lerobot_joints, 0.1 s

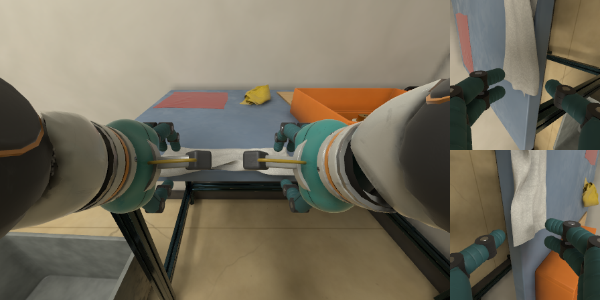R joints 86 43 -105 135 16 -96 123, 419 -103 30, 79 -2 -61, 61 -1 79, 46, tips 0 -32 145, 12 31 146, -12 31 147. L joints 111 30 -129 134 -156 85 -29, 418 95 31, 79 -1 -61, -61 -1 -79, 47, tips 0 33 146, 12 -31 147, -12 -31 146. Torso joints 482. Base. Head 0 32. Camera 198 0 199, 85 0 -53, 0 -100 0
{"right_j1.pos": 86.3, "right_j2.pos": 42.9, "right_j3.pos": -104.9, "right_j4.pos": 134.7, "right_j5.pos": 15.9, "right_j6.pos": -96.3, "right_j7.pos": 123.4, "right_grip.pos": 36, "right_thumb_x.pos": 0.0, "right_thumb_y.pos": -31.9, "right_thumb_z.pos": 145.4, "right_index_x.pos": 11.5, "right_index_y.pos": 30.9, "right_index_z.pos": 146.3, "right_middle_x.pos": -11.5, "right_middle_y.pos": 30.7, "right_middle_z.pos": 146.7, "left_j1.pos": 111.0, "left_j2.pos": 29.7, "left_j3.pos": -128.5, "left_j4.pos": 134.0, "left_j5.pos": -156.0, "left_j6.pos": 85.4, "left_j7.pos": -28.8, "left_grip.pos": 37, "left_thumb_x.pos": 0.0, "left_thumb_y.pos": 32.6, "left_thumb_z.pos": 145.5, "left_index_x.pos": 11.5, "left_index_y.pos": -31.0, "left_index_z.pos": 146.5, "left_middle_x.pos": -11.5, "left_middle_y.pos": -31.2, "left_middle_z.pos": 146.5, "t1.pos": 482.1, "forward.pos": 0.0, "left.pos": 0.0, "turn_left.pos": 0.0, "pan.pos": -0.1, "tilt.pos": 32.1}

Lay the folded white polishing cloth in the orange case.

{"right_j1.pos": 84.1, "right_j2.pos": 40.2, "right_j3.pos": -108.7, "right_j4.pos": 133.6, "right_j5.pos": 8.3, "right_j6.pos": -100.3, "right_j7.pos": 125.9, "right_grip.pos": 37, "right_thumb_x.pos": 0.0, "right_thumb_y.pos": -32.2, "right_thumb_z.pos": 145.4, "right_index_x.pos": 11.5, "right_index_y.pos": 31.3, "right_index_z.pos": 146.3, "right_middle_x.pos": -11.5, "right_middle_y.pos": 31.0, "right_middle_z.pos": 146.8, "left_j1.pos": 107.4, "left_j2.pos": 25.8, "left_j3.pos": -130.6, "left_j4.pos": 132.8, "left_j5.pos": -160.4, "left_j6.pos": 92.9, "left_j7.pos": -25.7, "left_grip.pos": 37, "left_thumb_x.pos": 0.0, "left_thumb_y.pos": 32.8, "left_thumb_z.pos": 145.5, "left_index_x.pos": 11.5, "left_index_y.pos": -30.9, "left_index_z.pos": 146.5, "left_middle_x.pos": -11.5, "left_middle_y.pos": -31.4, "left_middle_z.pos": 146.7, "t1.pos": 482.1, "forward.pos": 0.1, "left.pos": -0.1, "turn_left.pos": 0.0, "pan.pos": 0.1, "tilt.pos": 32.1}
